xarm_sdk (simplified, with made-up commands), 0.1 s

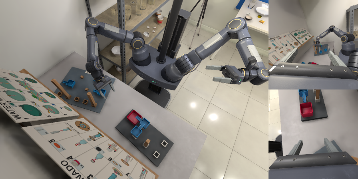R 496 -145 141, 10 53 -84, 98 -20 -1, 76. L 233 349 474, 44 -89 -7, -84 -39 -39, 110. Base. Camera 823 249 1021, -45 -26 -86, -56 83 4
right.set_servo_cartesian([495.8, -145.2, 141.4, -179.6, -32.9, 78.3])
right.set_gripper_position(588)
left.set_servo_cartesian([233.0, 349.2, 474.4, -100.2, -66.8, -144.2])
left.set_gripper_position(850)
base.move(0.0, 0.0, 0.0)

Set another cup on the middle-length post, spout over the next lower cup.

right.set_servo_cartesian([489.8, -180.5, 128.0, -179.8, -34.8, 87.8])
left.set_servo_cartesian([233.0, 349.0, 474.5, -100.2, -66.7, -144.2])
base.move(0.0, 0.1, 0.0)
